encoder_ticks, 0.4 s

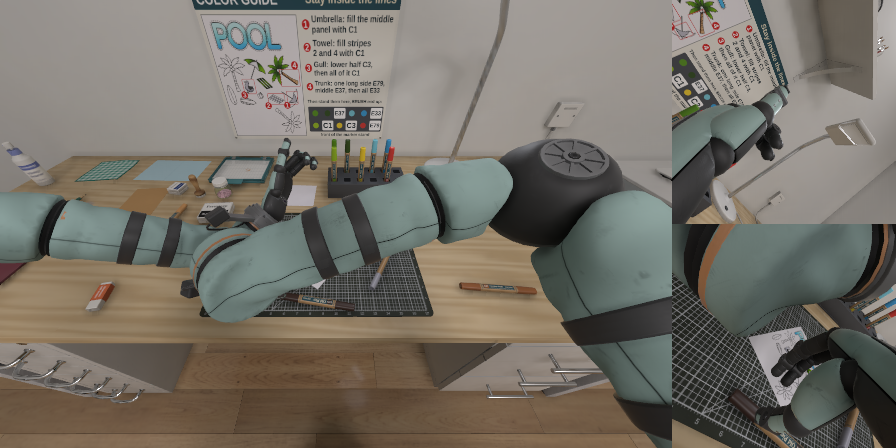R joints 125 22 -89 101 103 -109 152, 501 94 63, 0 0 -100, 99 -17 0, 31, tips 12 18 105, 20 61 106, 6 61 105. L joints 117 60 -115 108 -45 -78 -75, 608 33 240, -1 -89 46, -99 -7 -15, 0, tips 54 -80 67, 19 -57 83, 4 -59 87. Torso joints 88. Base. Head 0 23. Camera 276 1 430, 72 0 -69, 0 -100 0
3469,2304,1038,3197,3218,807,3781,31,12,18,105,20,61,106,6,61,105,3375,2727,736,3279,1537,1160,1198,0,54,-80,67,19,-57,83,4,-59,87,88,0,0,2048,2049,2309

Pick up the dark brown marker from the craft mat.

3461,2300,1033,3196,3208,811,3783,31,12,18,105,20,61,106,6,61,105,3375,2727,736,3279,1537,1160,1198,0,54,-80,67,19,-57,83,4,-59,87,88,0,0,2048,2049,2309
